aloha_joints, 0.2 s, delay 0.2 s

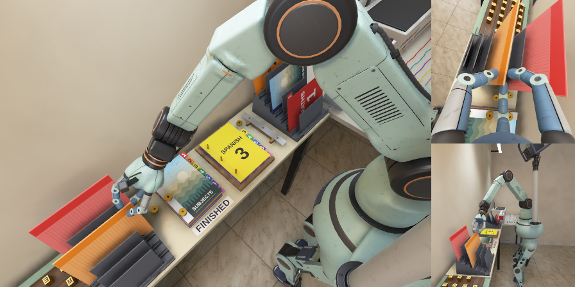R joints -35 36 106 86 31 -30, 414 460 190, 7 71 -70, 98 -18 -9, 19, tips 0 -18 147, 15 9 147, -15 9 147. Torso joints 316. Base. Camera 59 434 803, 45 -35 -82, -68 -73 -6
[-0.609, 0.625, 1.850, 1.509, 0.540, -0.527, 0.14, 0.000, -0.018, 0.147, 0.015, 0.009, 0.147, -0.015, 0.009, 0.147, 0.316, 0.000, 0.000, 0.000]

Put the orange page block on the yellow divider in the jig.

[-0.610, 0.630, 1.847, 1.514, 0.539, -0.531, 0.14, 0.000, -0.018, 0.147, 0.015, 0.009, 0.147, -0.015, 0.009, 0.147, 0.316, 0.000, 0.000, 0.000]
